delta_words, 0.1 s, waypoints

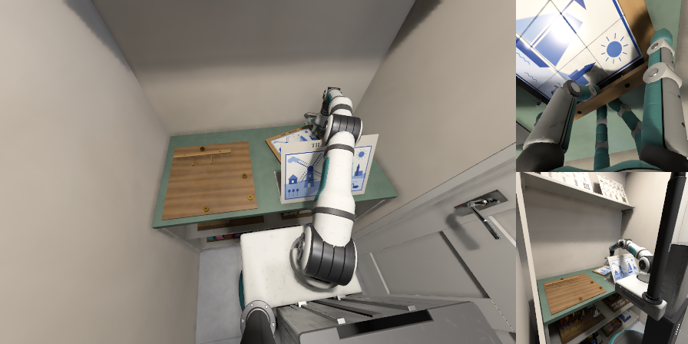R 373 740 784, 4 100 2, 90 -5 42, 20, tips 0 -19 146, 100 -32 140, 11 14 146, -10 13 146, -100 -32 140. Base. Head -8 56. Camera 778, 0 83 56, 100 0 0

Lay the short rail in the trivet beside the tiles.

R left 3 down 1 away 1 ccw 1 close 15t500514492i500500500m499490496r501490495l500500500 B500500500 E495500
